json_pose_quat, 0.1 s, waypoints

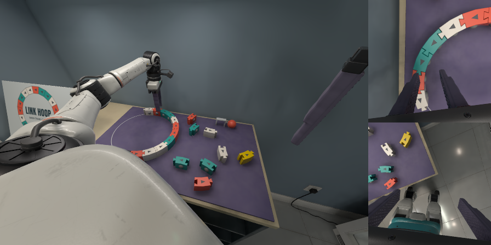R 371 -42 336, 0 0 -100, 0 -100 0, 128. L 451 608 91, 0 1 -100, -72 -69 -1, 44. Base. Head 46 40. Camera 129 61 488, 53 55 -64, 72 -70 0
{"right": {"position": [0.371, -0.042, 0.336], "rotation": [0.001, -1.000, 0.000, 0.000], "gripper": 0.128}, "left": {"position": [0.451, 0.608, 0.091], "rotation": [0.004, -0.920, 0.392, 0.002], "gripper": 0.044}, "base": [0.000, 0.000, 0.000], "head": [0.800, 0.700]}

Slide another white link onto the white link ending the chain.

{"left": {"position": [0.479, 0.516, 0.090], "rotation": [-0.001, -0.913, 0.408, -0.001]}, "base": [0.000, 0.000, 0.001], "head": [0.795, 0.699]}
